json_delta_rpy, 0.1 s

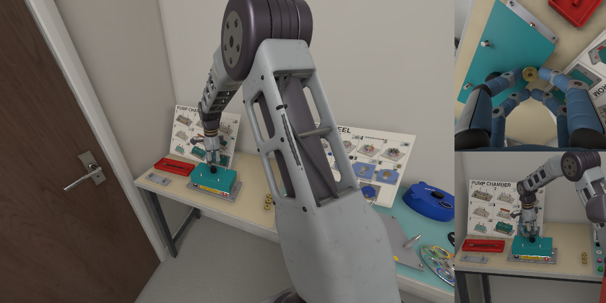R 877 43 100, 1 0 -100, 100 -7 1, 23, tips 18 -19 146, 18 20 147, -18 8 143, -18 -7 143. Base. Head -18 33. Camera 296 162 541, 80 -26 -54, -31 -95 0

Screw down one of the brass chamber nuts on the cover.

{"arm": {"grip": 0.22, "thumb": {"thumb_x": 0.0, "thumb_y": -2.2, "thumb_z": 0.1}, "index": {"index_x": 0.0, "index_y": 2.4, "index_z": 0.0}, "middle": {"middle_x": 0.0, "middle_y": 3.3, "middle_z": 0.4}, "ring": {"ring_x": 0.0, "ring_y": -3.3, "ring_z": 0.4}}}
